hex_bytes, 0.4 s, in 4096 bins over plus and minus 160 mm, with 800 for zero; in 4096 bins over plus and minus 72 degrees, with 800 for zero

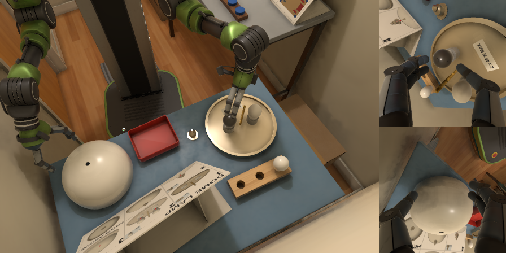R -455 786 328, 22 97 -8, 33 1 95, 99, tips 0 -59 146, 12 58 147, -12 58 147. L 104 760 456, -23 82 -52, 33 57 75, 53, tips 0 35 145, 12 -34 146, -12 -34 146. Base. Camera 868, -5 89 46, 100 5 0

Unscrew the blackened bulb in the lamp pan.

80080080080080080036C8008008008008008008008008007FD7FF92980080080094E800800800800800800800800800800800800
